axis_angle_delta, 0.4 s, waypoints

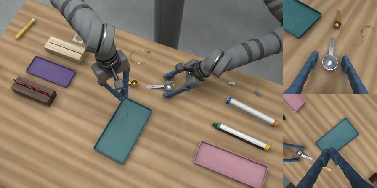R 666 12 226, 16 20 -97, 76 -64 -1, 0. L 495 129 22, 16 -62 -77, -97 -25 0, 66. Camera 1012 223 1110, -38 -16 -91, -31 95 -4

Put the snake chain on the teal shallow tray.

right position: 3.9 -0.6 -11.7; rotation: 0.15 -0.97 -0.17 0.8
left position: -1.0 3.9 6.9; rotation: -0.95 -0.01 -0.32 0.1
